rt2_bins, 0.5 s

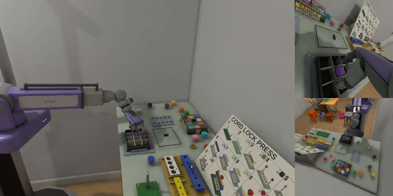R 645 220 862, 0 -4 -100, 89 -45 2, 54, tips 15 11 122, 24 80 123, 6 81 123, -8 28 70, -18 31 61. Base. Camera 823 -731 1539, -11 90 -43, 99 13 1

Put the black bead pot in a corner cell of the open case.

0 132 185 141 131 128 174 108 128 133 128 128 128 128 128 128 128 127 129 130 128 128 132 128 128 128
